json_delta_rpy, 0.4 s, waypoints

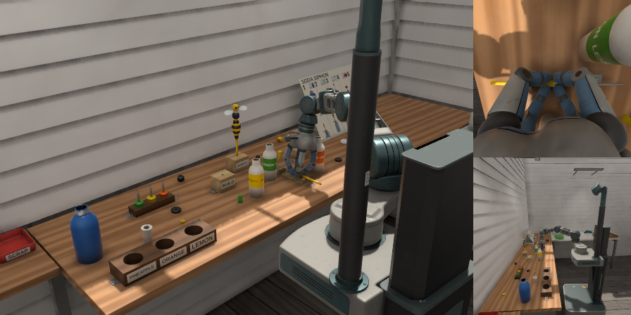R 575 -284 33, -2 27 -96, 75 -63 -19, 13, tips 0 -16 157, 16 0 157, 0 16 157, -17 0 157. Base. Camera -640 900 859, 73 -54 -41, -61 -80 -3

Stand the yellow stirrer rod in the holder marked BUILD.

{"arm": {"position": {"x": 0.2, "y": 0.6, "z": 34.0}, "rotation": {"roll": 0.0, "pitch": 0.1, "yaw": 0.1}, "grip": 0.00, "thumb": {"thumb_x": 0.0, "thumb_y": 2.9, "thumb_z": -1.3}, "index": {"index_x": -2.1, "index_y": 0.0, "index_z": -1.0}, "middle": {"middle_x": 0.0, "middle_y": -3.3, "middle_z": -1.7}, "ring": {"ring_x": 3.8, "ring_y": 0.0, "ring_z": -2.1}}}
